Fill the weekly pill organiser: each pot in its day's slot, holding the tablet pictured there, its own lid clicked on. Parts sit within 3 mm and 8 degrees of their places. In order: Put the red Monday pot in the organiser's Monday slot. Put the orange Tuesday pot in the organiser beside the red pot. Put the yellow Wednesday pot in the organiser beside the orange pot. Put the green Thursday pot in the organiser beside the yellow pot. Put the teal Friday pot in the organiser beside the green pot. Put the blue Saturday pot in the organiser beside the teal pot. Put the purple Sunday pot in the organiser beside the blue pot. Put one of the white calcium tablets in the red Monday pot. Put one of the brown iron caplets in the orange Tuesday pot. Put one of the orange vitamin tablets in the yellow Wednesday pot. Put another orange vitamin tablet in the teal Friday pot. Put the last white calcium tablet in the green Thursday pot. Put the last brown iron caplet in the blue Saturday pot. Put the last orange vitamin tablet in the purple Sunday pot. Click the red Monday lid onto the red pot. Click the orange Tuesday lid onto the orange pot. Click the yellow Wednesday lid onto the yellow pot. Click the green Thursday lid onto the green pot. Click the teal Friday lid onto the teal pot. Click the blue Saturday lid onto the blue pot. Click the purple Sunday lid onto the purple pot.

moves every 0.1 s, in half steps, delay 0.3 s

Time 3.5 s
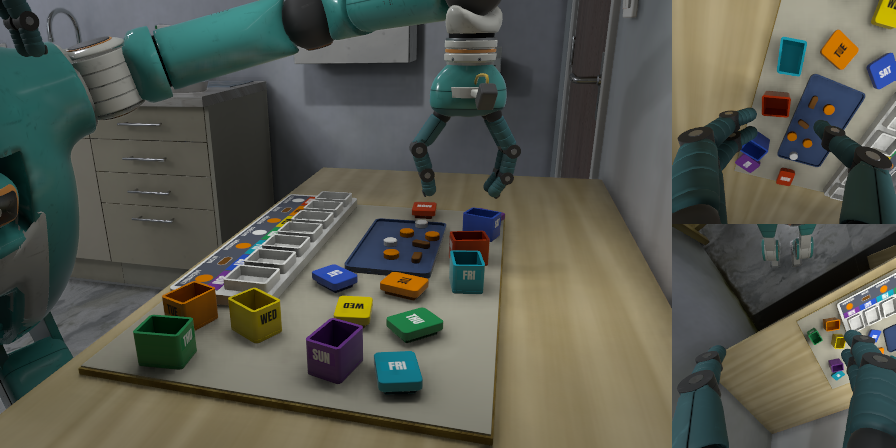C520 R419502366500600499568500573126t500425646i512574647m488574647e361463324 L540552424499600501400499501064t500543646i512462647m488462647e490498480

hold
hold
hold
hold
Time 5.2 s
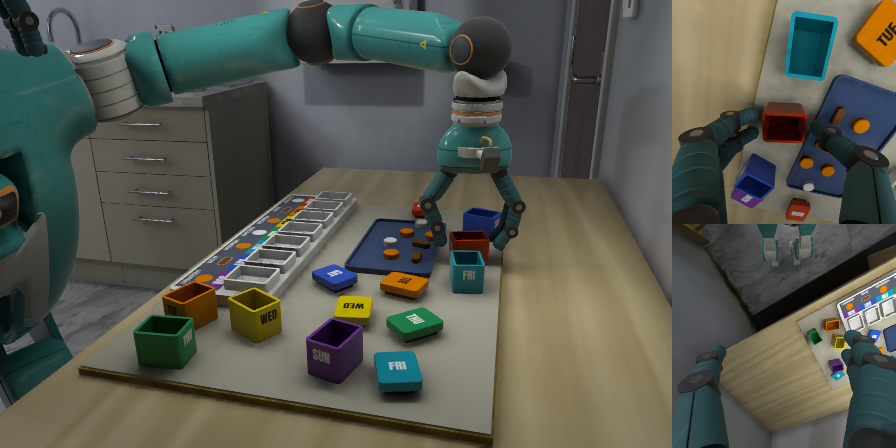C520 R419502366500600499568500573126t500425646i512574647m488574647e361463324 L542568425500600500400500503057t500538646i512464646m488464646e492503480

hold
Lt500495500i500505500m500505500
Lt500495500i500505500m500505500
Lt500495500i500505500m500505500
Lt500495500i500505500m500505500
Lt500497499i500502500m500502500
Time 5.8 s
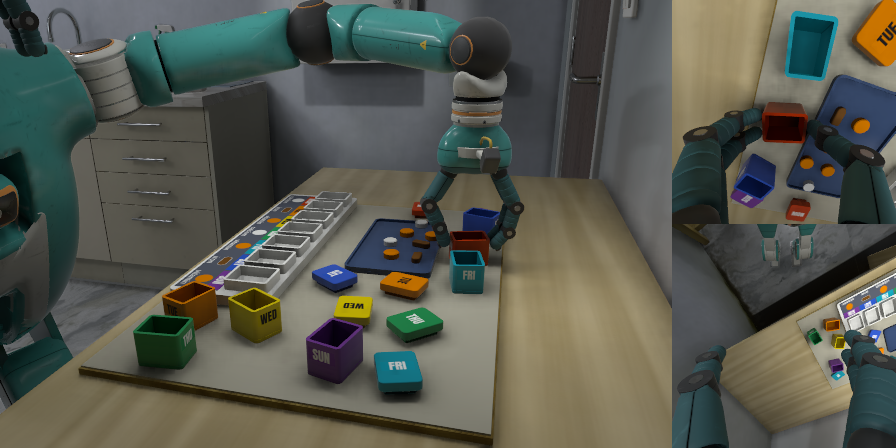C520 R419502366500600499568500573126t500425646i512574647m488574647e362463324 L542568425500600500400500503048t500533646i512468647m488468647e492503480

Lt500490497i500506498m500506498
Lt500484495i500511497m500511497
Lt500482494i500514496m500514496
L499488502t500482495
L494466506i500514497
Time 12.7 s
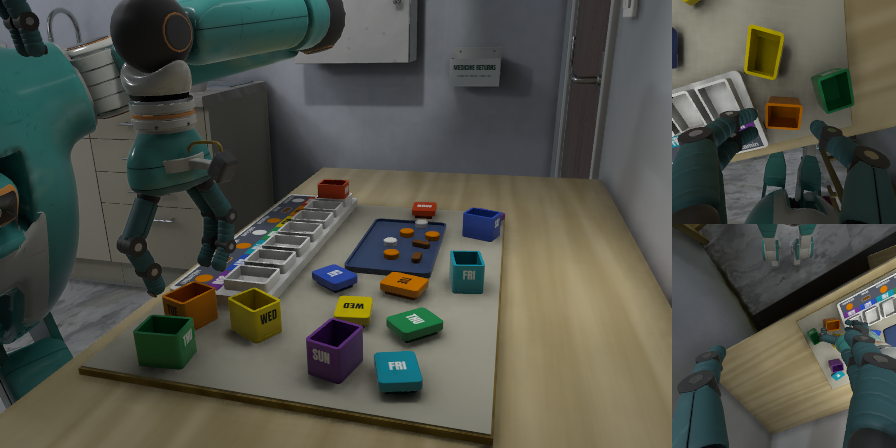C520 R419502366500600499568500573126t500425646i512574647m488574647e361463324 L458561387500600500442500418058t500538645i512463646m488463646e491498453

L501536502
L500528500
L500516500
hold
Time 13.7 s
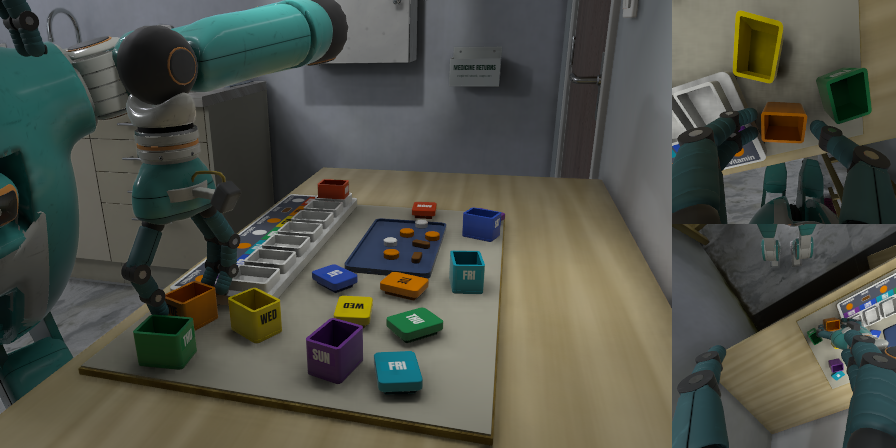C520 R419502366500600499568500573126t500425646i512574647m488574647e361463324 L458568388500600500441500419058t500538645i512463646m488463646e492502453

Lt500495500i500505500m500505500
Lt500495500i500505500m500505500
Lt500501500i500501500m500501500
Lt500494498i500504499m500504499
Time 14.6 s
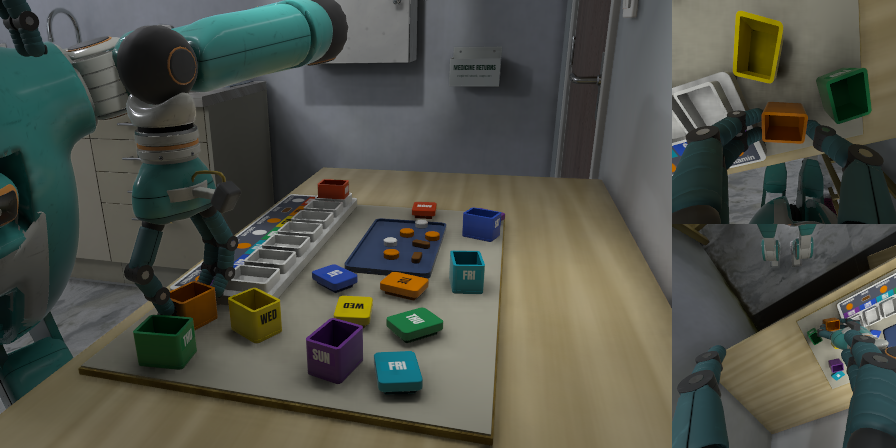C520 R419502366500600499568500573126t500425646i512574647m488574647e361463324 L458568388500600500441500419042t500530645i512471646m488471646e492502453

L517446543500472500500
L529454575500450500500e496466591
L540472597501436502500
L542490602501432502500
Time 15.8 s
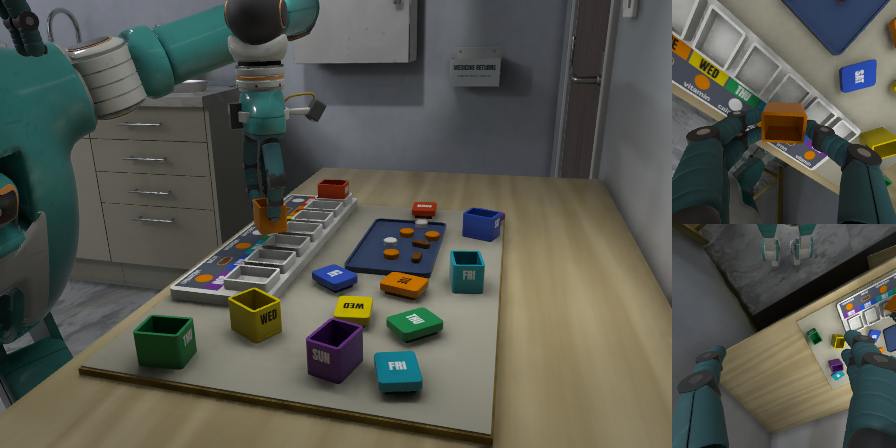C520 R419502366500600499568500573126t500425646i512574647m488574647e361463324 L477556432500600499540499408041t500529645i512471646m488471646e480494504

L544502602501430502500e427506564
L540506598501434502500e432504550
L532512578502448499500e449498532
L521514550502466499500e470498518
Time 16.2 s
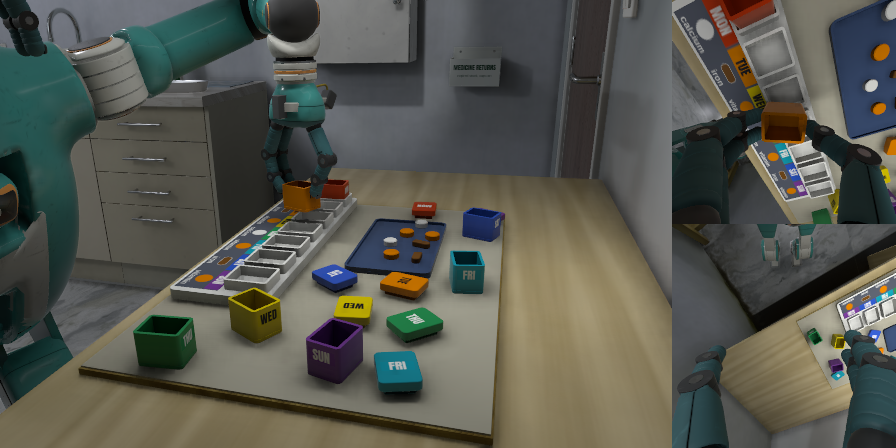C520 R419502366500600499568500573126t500425646i512574647m488574647e361463324 L486556455500600499581500441041t500529645i512471646m488471646e464494524

L511510524502484499500
hold
hold
hold
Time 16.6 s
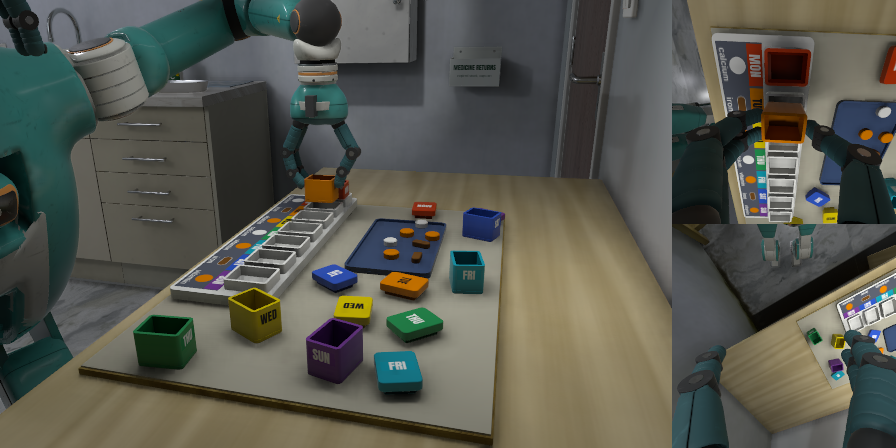C520 R419502367500600499568500573126t500425646i512574647m488574647e361463324 L492559469500600500596500471041t500529645i512471646m488471646e453494532

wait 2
L502504499
L502508499
L502510499500498500500
L499512498
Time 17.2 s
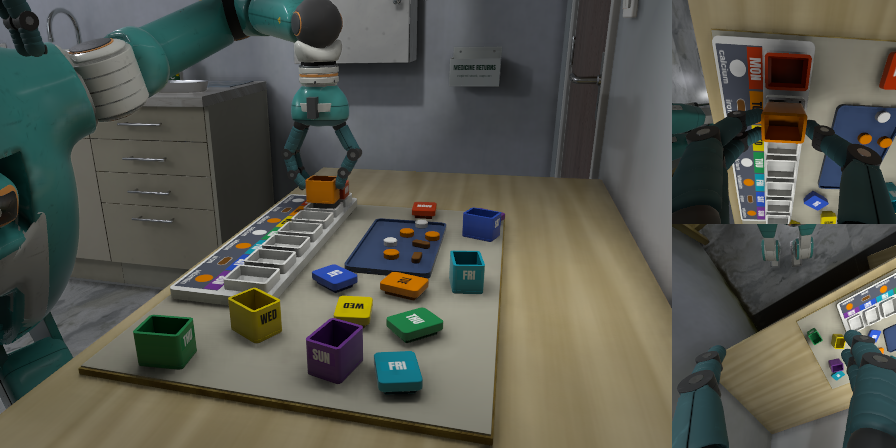C520 R419502366500600499568500573126t500425646i512574647m488574647e361463324 L492559470500600500596500472041t500529645i512471646m488471646e452494532

L499512498
L500512500
L500510500
L500510500
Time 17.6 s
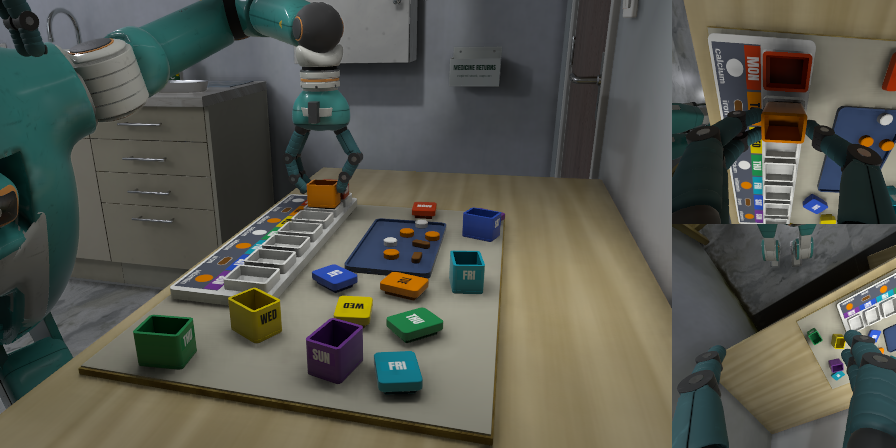C520 R419502366500600499568500573126t500425646i512574647m488574647e362463324 L493561470500600500596500473041t500529645i512471646m488471646e453494532

L500510500
hold
hold
hold
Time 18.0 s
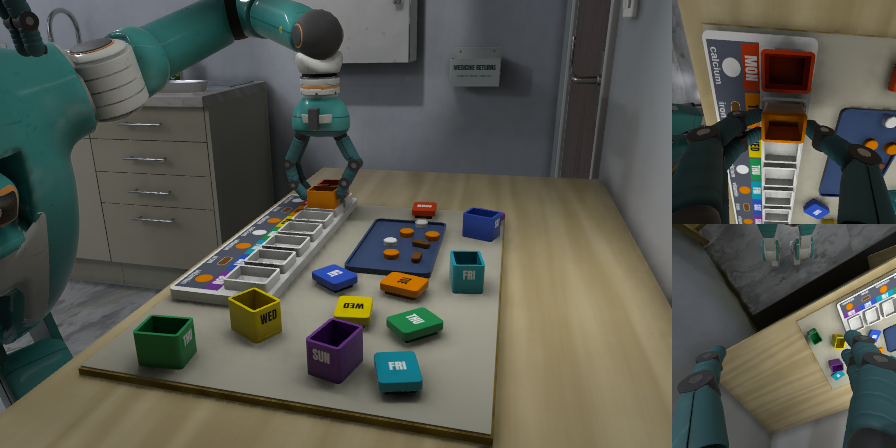C520 R419502366500600499568500573126t500425646i512574647m488574647e362463324 L493563469500600500596500472041t500529645i512471646m488471646e453494531

L500502500t500490498i500508499m500508499
Lt500499500i500501500m500501500
Lt500501500i500499500m500499500
L500500500t500502500i500497500m500497500
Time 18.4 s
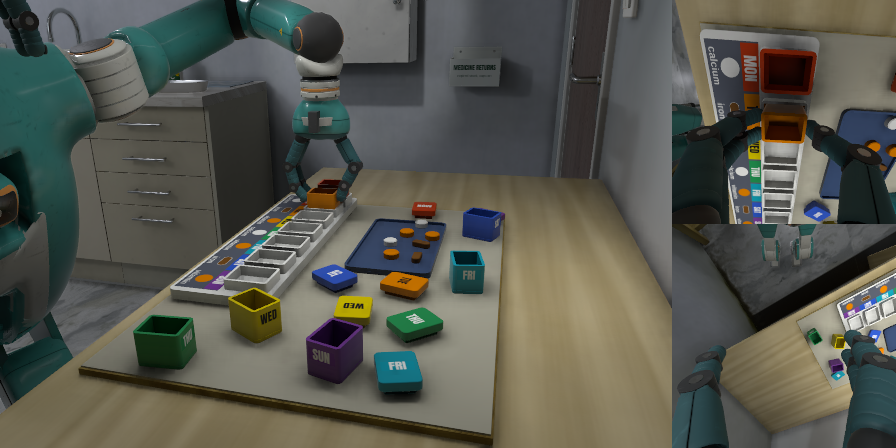C520 R419502366500600499568500573126t500425646i512574647m488574647e361463324 L493564469500600500596500472041t500529645i512471646m488471646e453494531

Lt500503500i500496500m500496500
L502494499t500506500i500494500m500494500
L500476494500502500500t500506500
L496458480500504500500
L490460447500510500500
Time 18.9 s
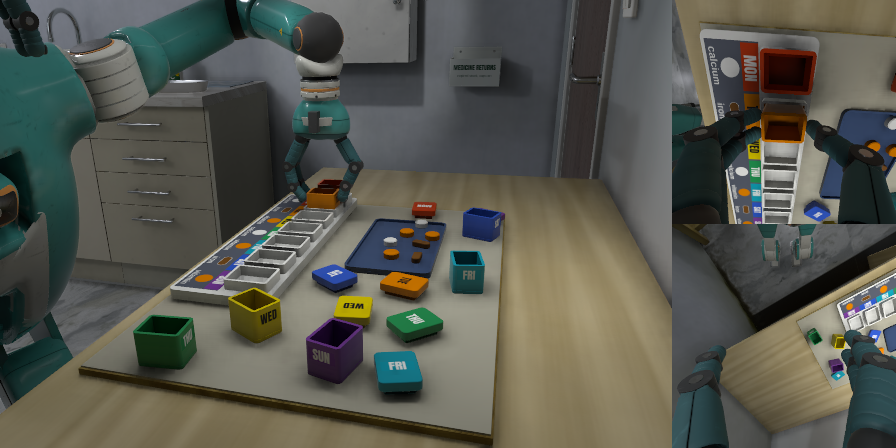C520 R419502366500600499568500573126t500425646i512574647m488574647e361463324 L493564469500600500596500472048t500533645i512467647m488467647e453494531

L484474413500514500500
L480488393500518500500
L481494389500518500500
L479498391500518500500
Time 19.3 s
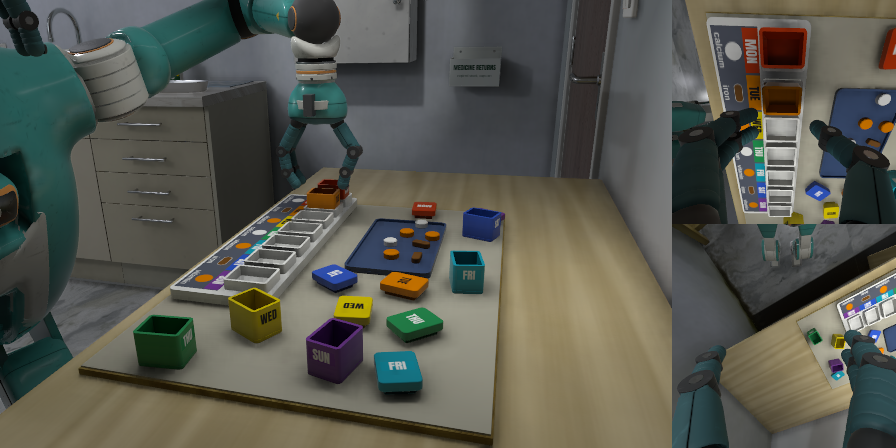C520 R419502367500600499568500573126t500425646i512574647m488574647e362463324 L491557462500600500595500468057t500538645i512464646m488464647e456494529

L479500391500518500500
L481500391498518501500e566502402
L481500391498518501500
L481498391499518498500
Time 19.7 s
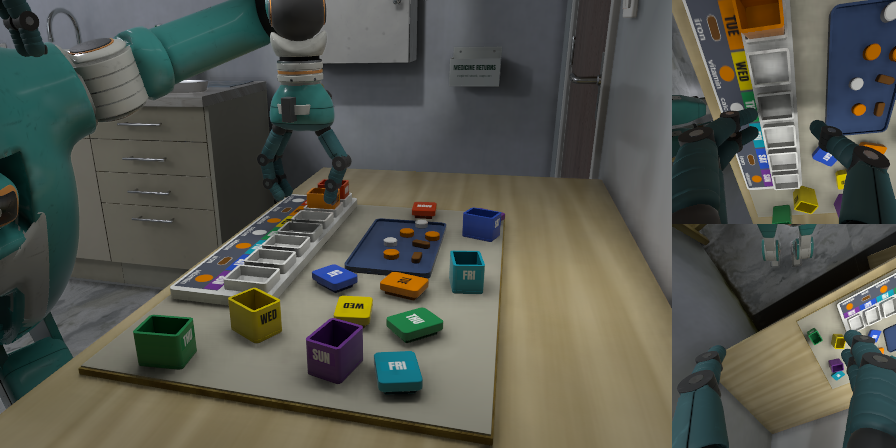C520 R419502366500600499568500573126t500425646i512574647m488574647e362463324 L487556438500600501589500455057t500538645i512463646m488463647e474494514

L479500391499518498500
L479498391500518500500
L479500391500520500500e521500389
L479506391498520501500
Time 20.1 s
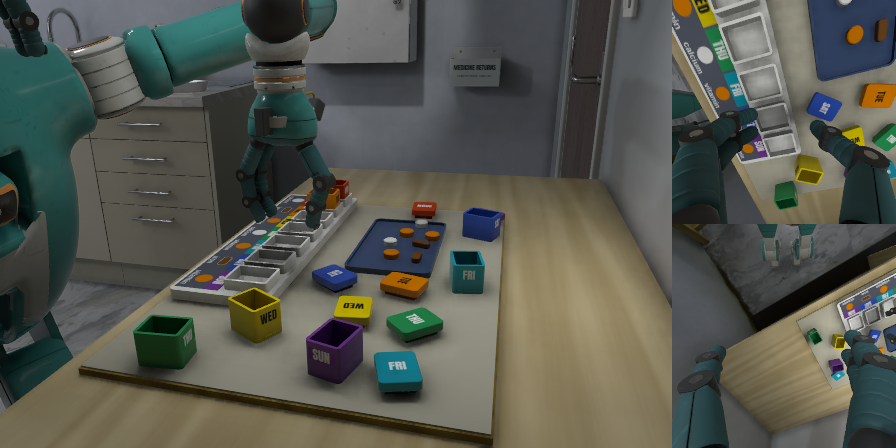C520 R419502366500600499568500573126t500425646i512574647m488574647e361462324 L483556415500600501583500444057t500538645i512463646m488463647e487495491

L481512397498518499500
L487520424498512499500
L492526454500508500500
L497518482
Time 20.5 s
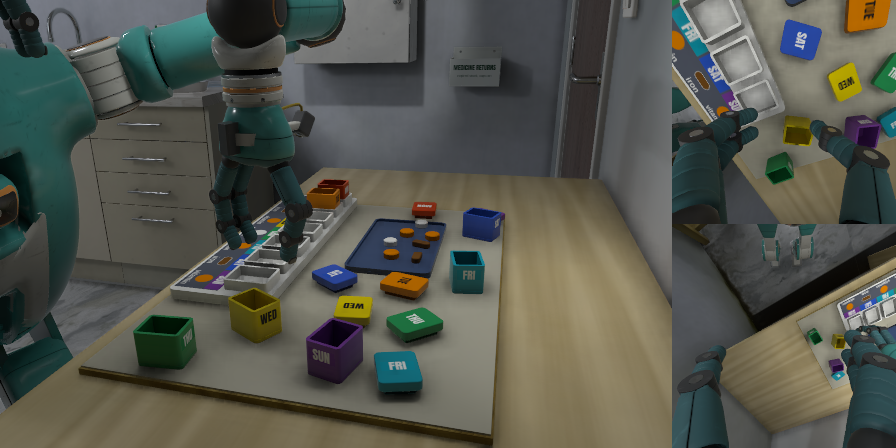C520 R419502366500600499568500573126t500425646i512574647m488574647e362463324 L478557391500600500574501432057t500538645i512463646m488463647e492496467

L498508494
hold
hold
L500516500
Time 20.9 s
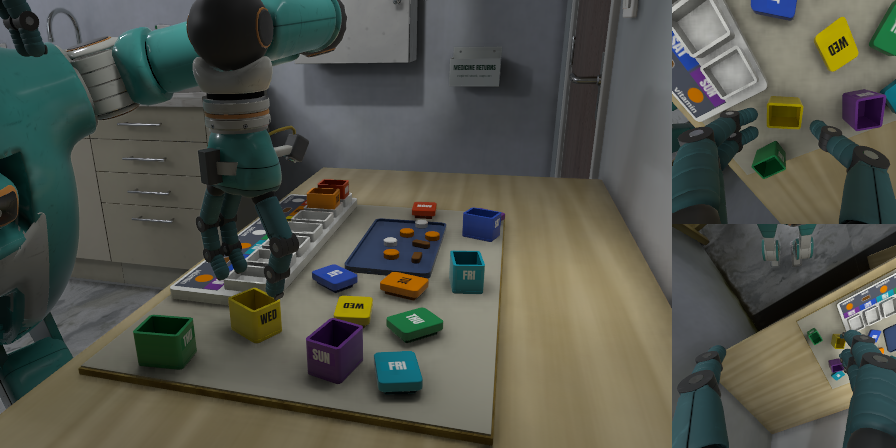C520 R419502366500600499568500573126t500425646i512574647m488574647e362463324 L477561382500600501570501429057t500538645i512463646m488463647e492499455

L502534499
L502538499500502500500
L500528500
L500516500
hold
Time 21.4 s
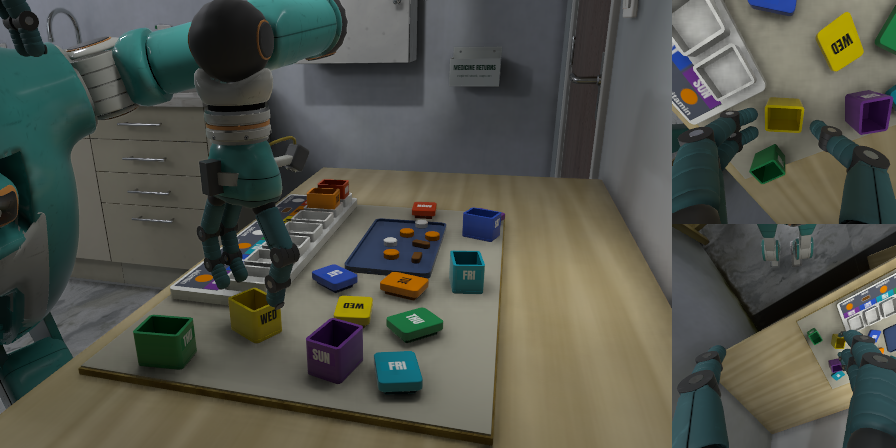C520 R419502366500600499568500573126t500425646i512574647m488574647e361463324 L477564382500600500570500429057t500538645i512463646m488463647e492501454

hold
hold
Lt500495500i500505500m500505500
hold
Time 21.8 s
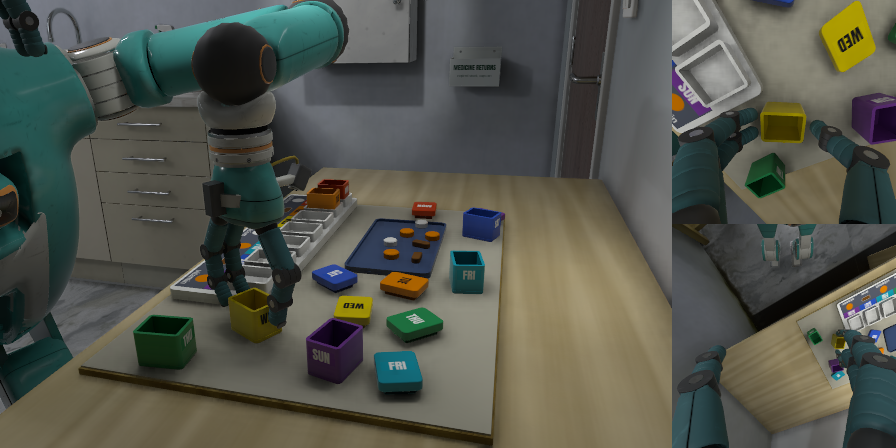C520 R419502366500600499568500573126t500425646i512574647m488574647e361463324 L477568382500600500570500428057t500538645i512463646m488463647e492503454

Lt500495500i500505500m500505500
Lt500495500i500505500m500505500
Lt500495500i500505500m500505500
Lt500495500i500505500m500505500
Lt500497500i500502500m500502500
Lt500491498i500506499m500507499
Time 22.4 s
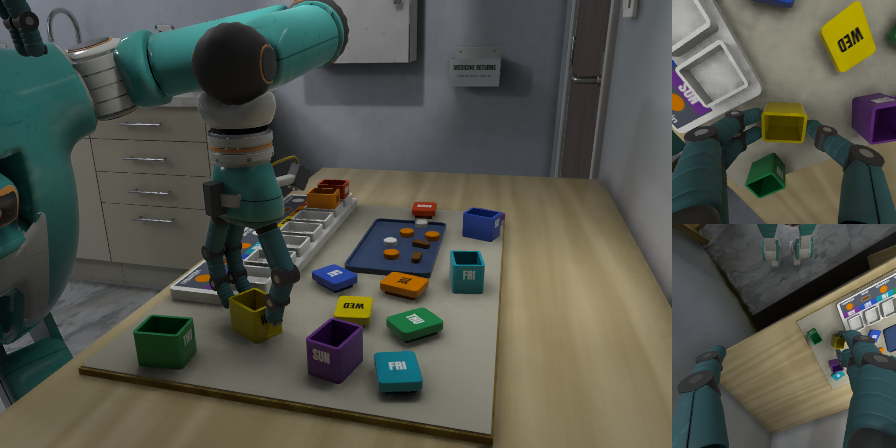C520 R419502366500600499568500573126t500425646i512574647m488574647e362463324 L477568382500600500570500428046t500532645i512469647m488469647e492503454

Lt500484495i500512497m500512497
Lt500482494i500514496m500514496
L500486500t500481494i500515496m500515496
L498462501t500482495
L502446520498496499500
L509446556500488500500
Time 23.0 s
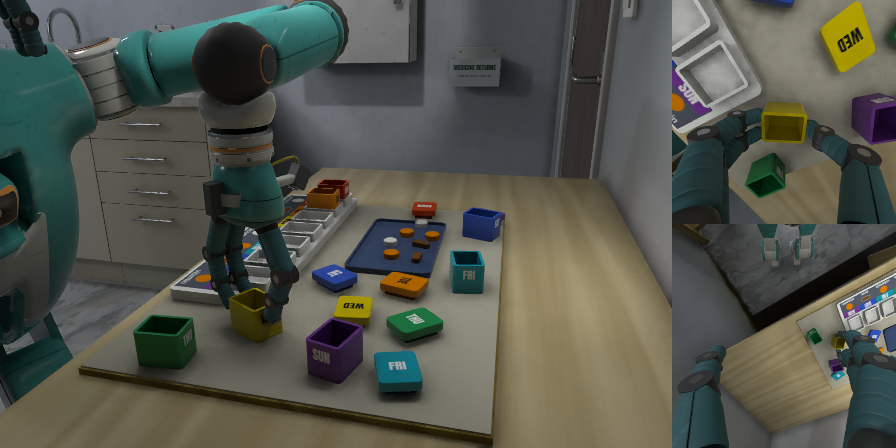C520 R419502366500600499568500573126t500425646i512574647m488574647e362463324 L477568382500600500570500428042t500529645i512471647m488471647e492503454

L514462586500482500500
L517482604500480500500e490478605
L517496610500478500500
L517500612501478502500
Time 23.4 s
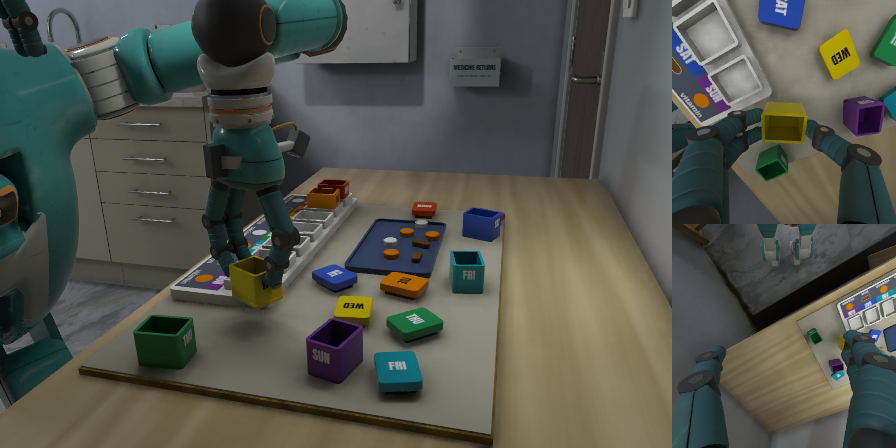C520 R419502366500600499568500573126t500425646i512574647m488574647e361463324 L478559387500600500572500431041t500529645i512471646m488471647e492498460

L517500610501478502500
L517500612501478502500
L517502612502478499500
L517502612502478499500
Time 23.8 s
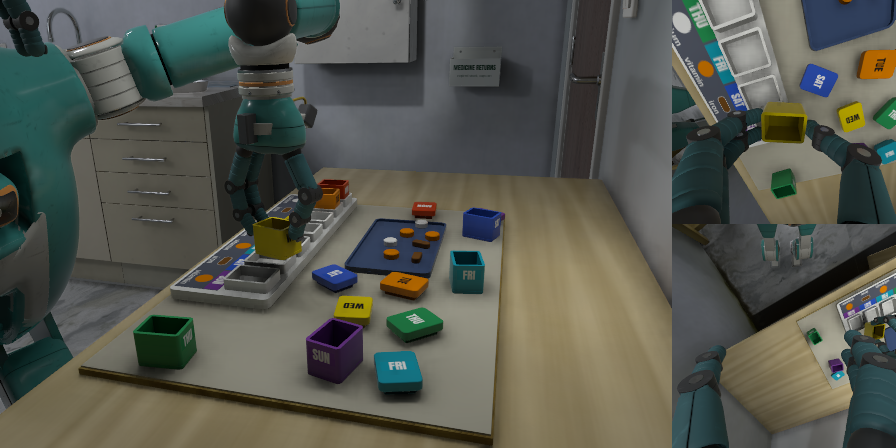C520 R419502366500600499568500573126t500425646i512574647m488574647e361463324 L481556410500600499582499443041t500529645i512471646m488471647e489495485

L517502610501478502500
L517504610501478502500
L517508595500482500500
L513514569500486500500
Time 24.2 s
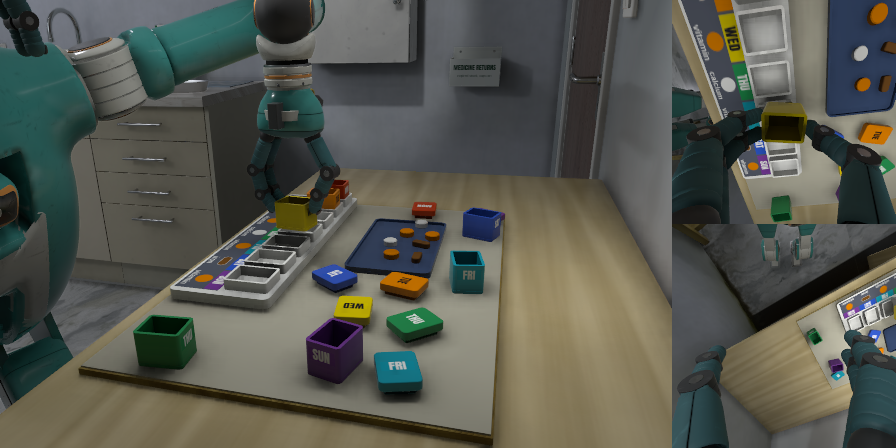C520 R419502366500600499568500573126t500425646i512574647m488574647e361463324 L485556434501600500591499458041t500529645i512471646m488471647e478495509

L506512540502492499500
L502506514
hold
hold
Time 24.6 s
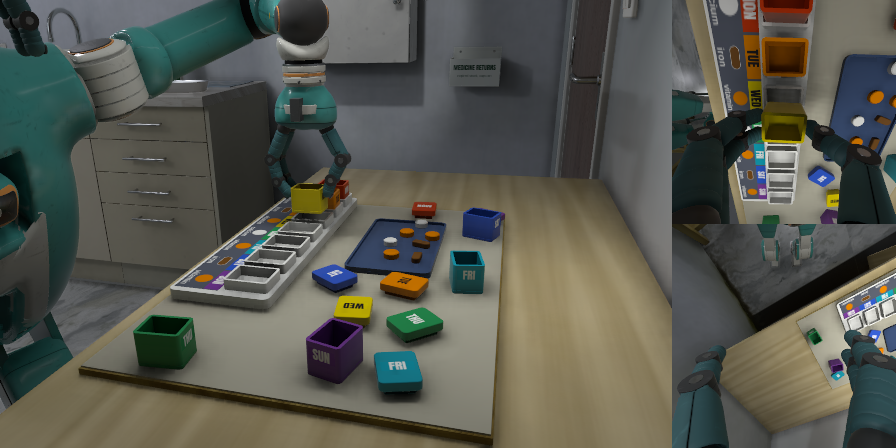C520 R419502367500600499568500573126t500425646i512574647m488574647e361463324 L488558454500600499596500470041t500529645i512471646m488471647e463494524

L500500500
L502502499500498500500
L502506501
L502508501
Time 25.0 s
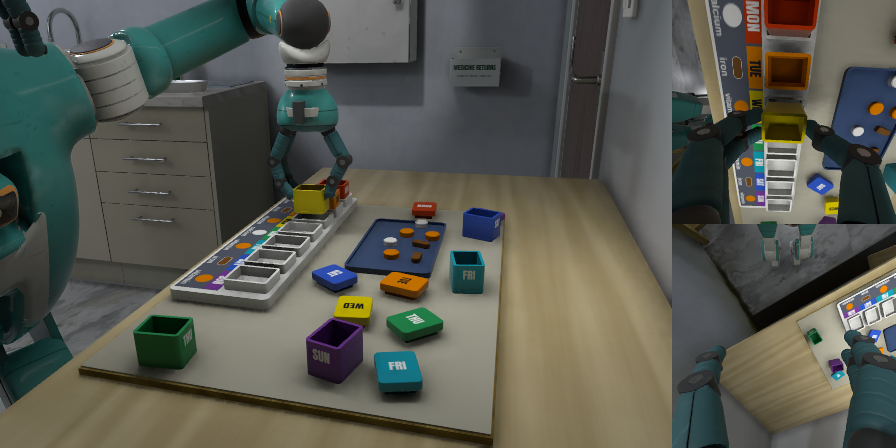C520 R419502366500600499568500573126t500425646i512574647m488574647e361463324 L488559456500600500596500471041t500529645i512471646m488471647e461493525

L500510500
L500512500
L500512500
L500512500
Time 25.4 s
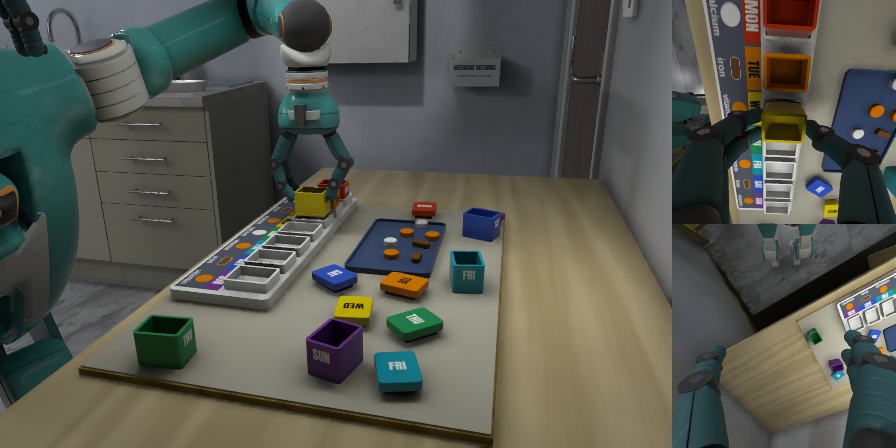C520 R419502366500600499568500573126t500425646i512574647m488574647e362463324 L489560457500600500596500472041t500529645i512471646m488471647e461493525

L500512500
L500510500
L500506500
hold
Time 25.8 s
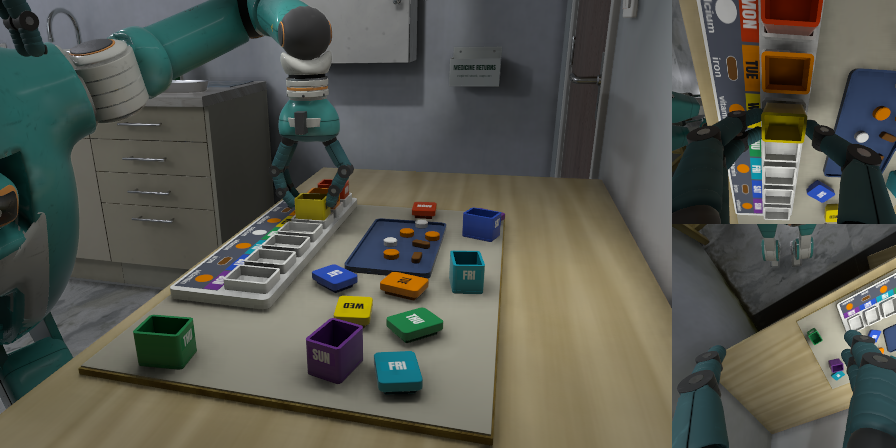C520 R419502366500600499568500573126t500425646i512574647m488574647e362463324 L489563457500600500596500472041t500529645i512471646m488471647e462493525

hold
L500502500t500486496i500512497m500512497
Lt500495499i500505499m500505499
Lt500501500i500499500m500499500
L500498500t500502500i500498500m500498500
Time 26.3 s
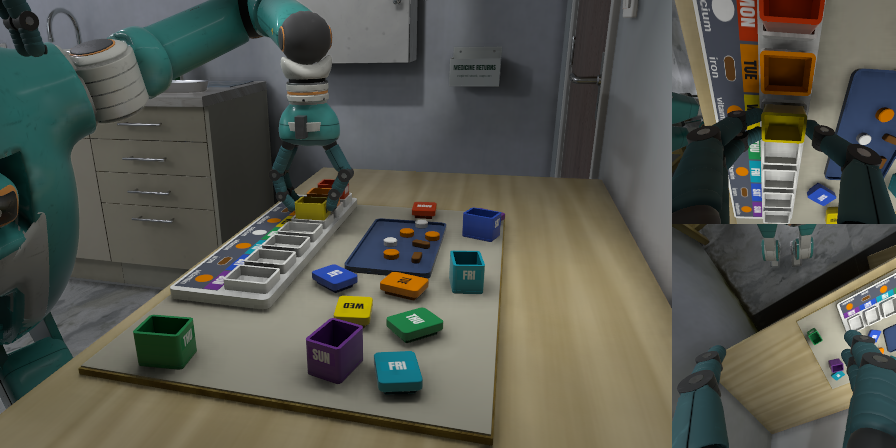C520 R419502366500600499568500573126t500425646i512574647m488574647e362463324 L489564456500600500596500472041t500529645i512471646m488471647e462493525

Lt500503500i500497500m500497500
L499494498t500503500i500496500m500496500
L495480485500498500500t500506500i500494500m500494500
L488466466
L476468436500498500500
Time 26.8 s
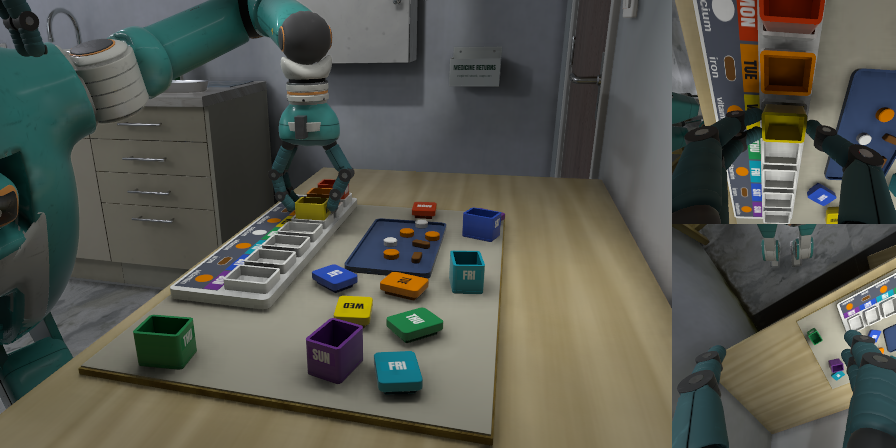C520 R419502366500600499568500573126t500425646i512574647m488574647e362463324 L489564456500600500596500472046t500532645i512469647m488469647e462493525

L466480410
L464490396500498500500
L464496394500496500500e573504404
L462498395
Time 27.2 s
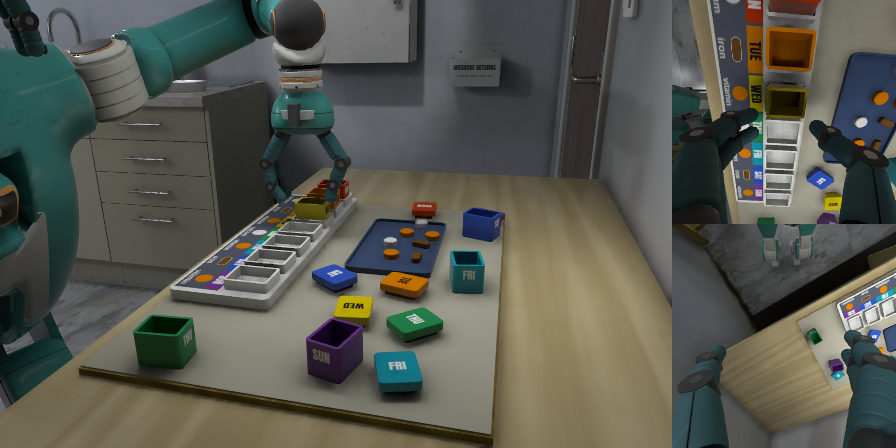C520 R419502367500600499568500573126t500425646i512574647m488574647e362463324 L486558449500600500596500473057t500537645i512464647m488464647e467494521

L462498395500498500500
L460500397500496500500
L462500397
L462500395498498501500
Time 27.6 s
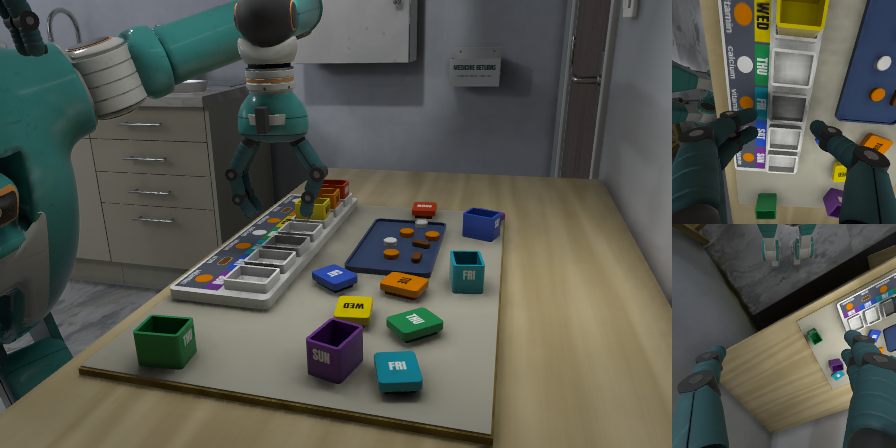C520 R419502366500600499568500573126t500425646i512574647m488574647e361462324 L478557427500600500597500475058t500538645i512463646m488463647e482494501

L462500395498498501500e515502378
L462500395500496500500e504494382
L460500395e495500382
L460504397498498501500e490508390
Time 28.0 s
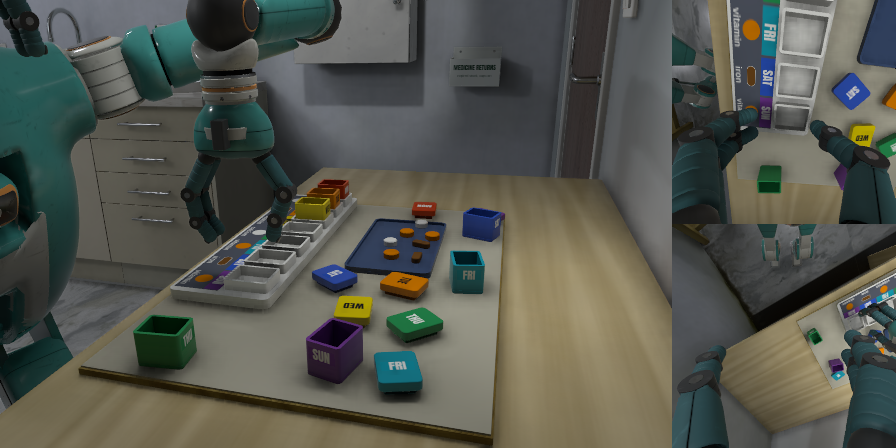C520 R419502366500600499568501573126t500425646i512574647m488574647e362463324 L470557404500600500597500477058t500538645i512463646m488463647e491496475

L463506400498498499500e481504397
L473518425
L483520451498498501500
L494514479
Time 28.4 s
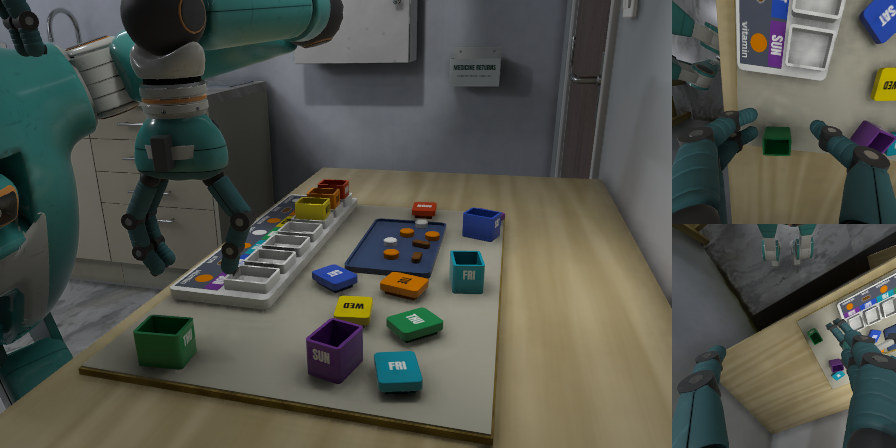C520 R419501366500600499568500573126t500425646i512574647m488574647e361462324 L461557381500600500598500479058t500538645i512463646m488463647e490496450

hold
L500500500
hold
L500504500
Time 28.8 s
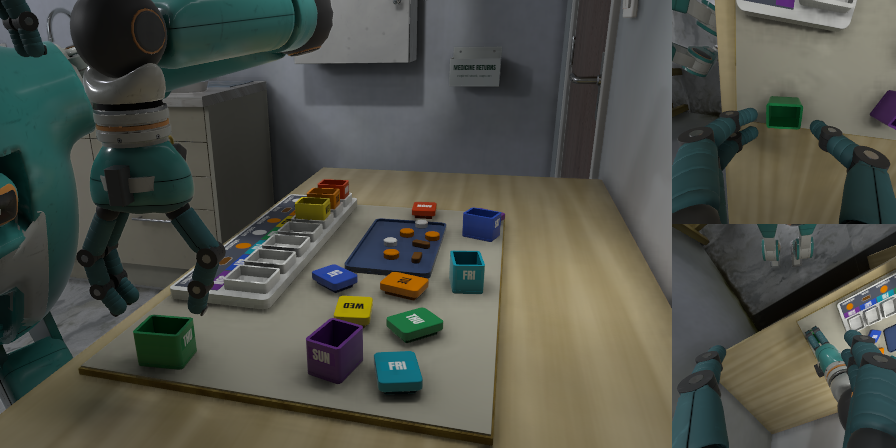C520 R419502366500600499568500573126t500425646i512574647m488574647e361462324 L457561370500600500598500481058t500538645i512463646m488463647e487498437

L500518500
L502532499
L502534499500502500500
L500528500
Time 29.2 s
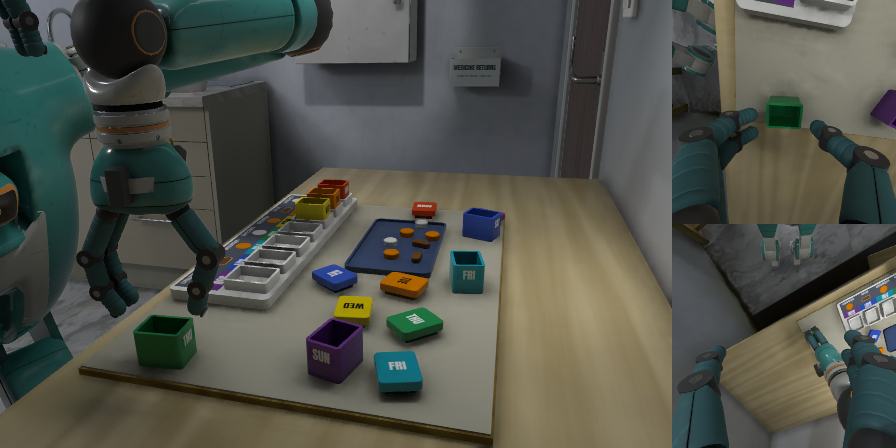C520 R419502366500600499568500573126t500425646i512574647m488574647e361462324 L457561370500600500598500481058t500538645i512463646m488463647e487498437

L500516500
hold
hold
hold
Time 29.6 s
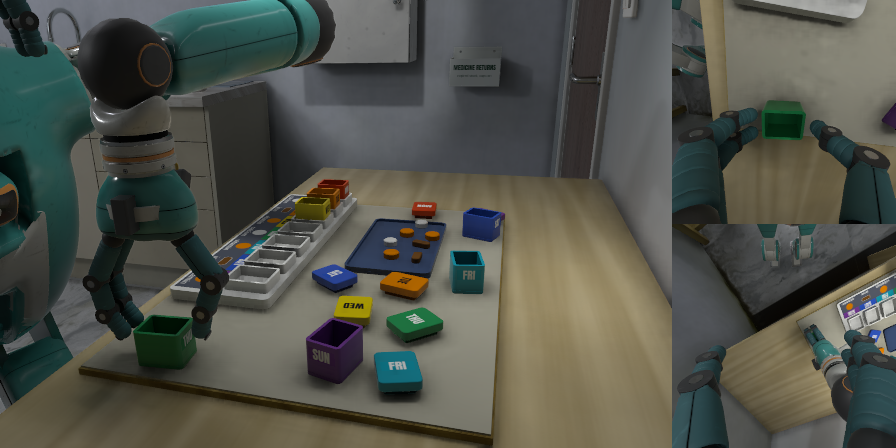C520 R419502366500600499568500573126t500425646i512574647m488574647e361462324 L457567370500600500598500480058t500538645i512463646m488463647e488501437

Lt500495500i500505500m500505500
hold
Lt500495500i500505500m500505500
Lt500495500i500505500m500505500
Lt500495500i500505500m500505500
Lt500495500i500505500m500505500
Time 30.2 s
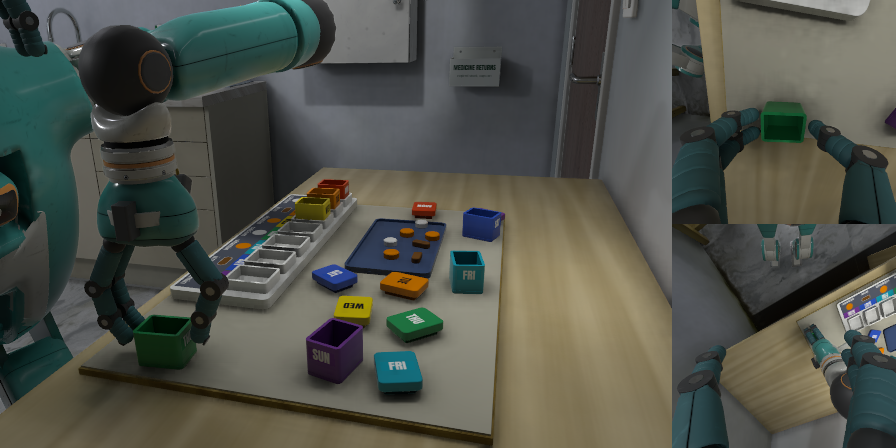C520 R419502366500600499568500573126t500425646i512574647m488574647e361462324 L457568370500600500598500480052t500535645i512466647m488466647e488502437

Lt500499500i500501500m500501500
Lt500493498i500505499m500505499
Lt500486496i500510497m500510497
Lt500482494i500514496m500514496
L501488502t500483495i500513497
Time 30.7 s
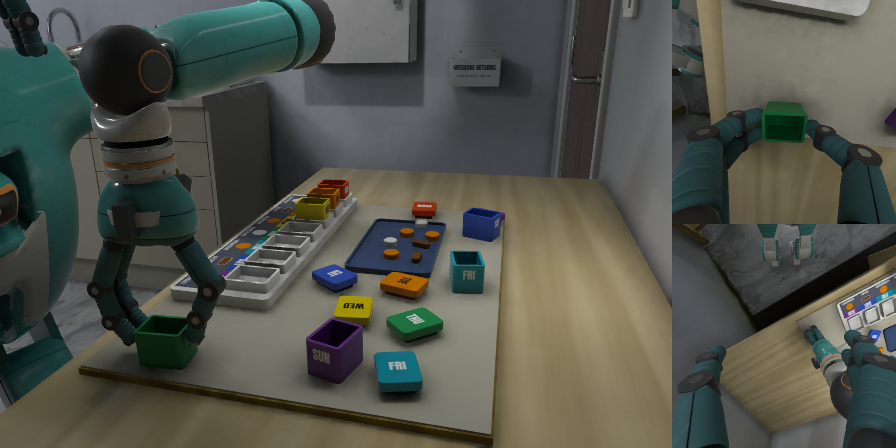C520 R419502366500600499568500573126t500425646i512574647m488574647e361462324 L457568370500600500598500480044t500531646i512470647m488470647e488502437

L502464508t500482495i500513497m500514497
L511450530
L524452566500502500500
L534468592500504500500
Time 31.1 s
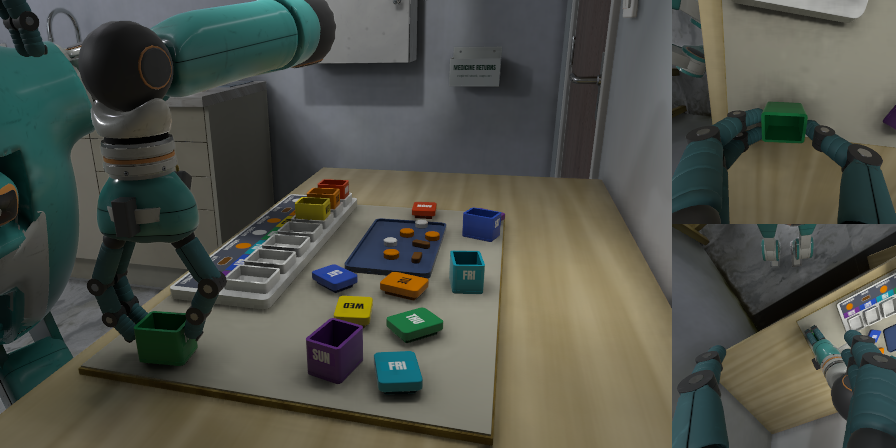C520 R419502366500600499568500573126t500425646i512574647m488574647e361462324 L457566370500600500598500480041t500529645i512471646m488471646e488501437

L540484603
L540498605502504499500e508492615
L540500605e498492618
L538500605502504501500e489492621
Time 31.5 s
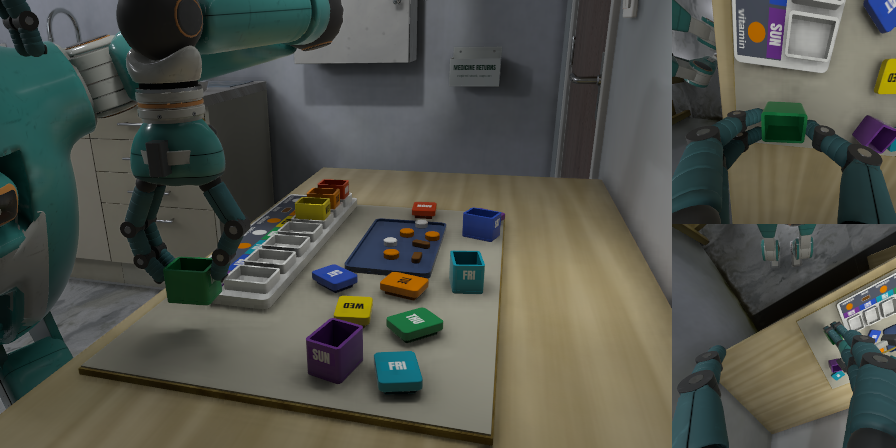C520 R419502366500600499568500573126t500425646i512574647m488574647e361462324 L463558385500600499598500478041t500529645i512471646m488471646e490497451

L538502605501504502500
L540500605500504500500
L540500605
L538500605502502499500
